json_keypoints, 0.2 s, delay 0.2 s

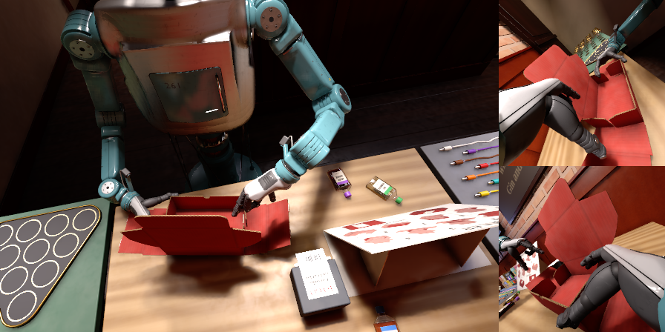R 414 -88 72, -6 97 -22, 98 10 15, 96, tips 15 -17 120, 21 97 125, 6 101 125. L 462 154 156, 8 -19 -98, -38 90 -20, 72, tips 15 12 123, 15 -105 124, 6 -44 74. Base. Camera 785 152 808, -57 0 -82, 8 100 -6
{"right": {"points": [421.8, -204.6, 99.3, 357.0, -93.7, 63.8, 471.1, -82.2, 80.9], "thumb": [14.7, -16.9, 120.0], "index": [21.0, 97.2, 125.4], "middle": [5.8, 100.7, 124.9]}, "left": {"points": [452.1, 176.0, 273.1, 444.5, 195.2, 146.3, 479.3, 112.0, 165.0], "thumb": [15.0, 12.5, 122.9], "index": [15.4, -105.4, 123.8], "middle": [6.1, -43.8, 74.1]}, "base": [0.0, 0.0, 0.000]}

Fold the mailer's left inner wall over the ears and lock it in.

{"right": {"points": [422.4, -204.5, 97.8, 356.9, -93.7, 62.9, 471.2, -81.9, 78.9], "thumb": [14.8, -16.0, 120.4], "index": [21.0, 97.1, 125.4], "middle": [4.4, 100.6, 125.1]}, "left": {"points": [462.8, 273.0, 257.7, 455.9, 289.5, 130.4, 489.5, 206.1, 151.2], "thumb": [15.1, 12.2, 122.6], "index": [15.7, -105.8, 123.4], "middle": [6.1, -43.6, 73.3]}}
